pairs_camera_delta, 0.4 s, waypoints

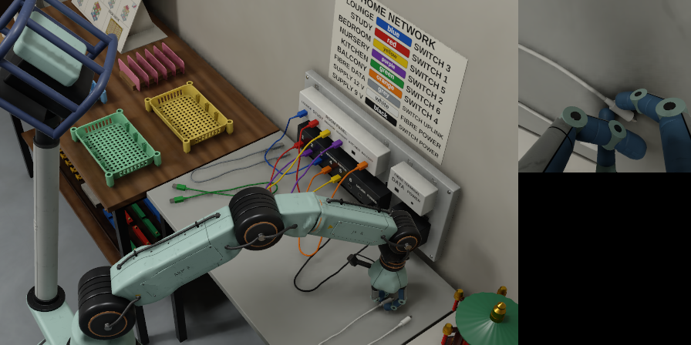R 297 323 1746, -8 75 65, 79 -35 50, 28, tips 0 28 102, 10 16 144, -15 11 146. Base. Camera 1465, 1 -72 -70

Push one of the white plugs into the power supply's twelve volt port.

position x=+0 y=+0 z=+0 grip=+3 thumb thumb_x=+0 thumb_y=+0 thumb_z=+0 index index_x=+8 index_y=-5 index_z=+2 middle middle_x=-4 middle_y=-1 middle_z=+0 | base forward=+0 left=+0 turn_left=+0.0
